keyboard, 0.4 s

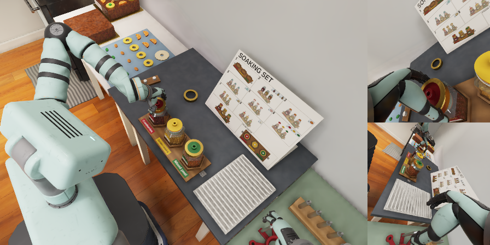R 256 692 78, 0 100 0, -9 0 100, 67, tips 13 0 104, 20 79 106, 6 79 106. L -93 777 583, 0 100 -2, -52 -1 -85, 77, tips 13 5 105, 20 -84 105, 6 -84 105. Base. Camera 1745, 2 84 54, 100 -2 0

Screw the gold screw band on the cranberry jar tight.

R> d1 f1 s1 L> d1 r1 s1 i1 q31
